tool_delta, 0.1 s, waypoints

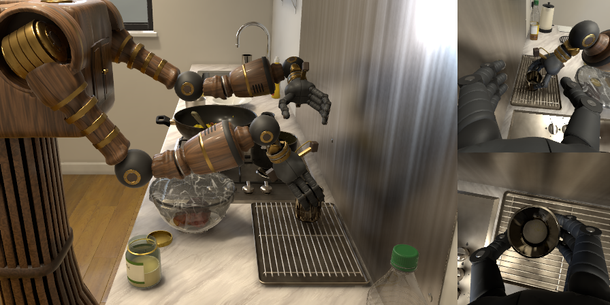R 215 564 1134, 53 83 15, 27 0 -96, 64, tips 0 -41 144, 23 37 146, 0 41 146, -23 36 146. L 221 378 1273, 5 37 -93, -100 0 -5, 93, tips 0 56 145, 23 -55 147, 0 -54 147, -23 -55 147. Camera 647, 0 36 93, 100 -1 0

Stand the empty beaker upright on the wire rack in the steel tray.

R499501500500500500487t500499500i500501500m500501500r500501500 L500501501500500500501t500500500i500500500m500500500r500500500
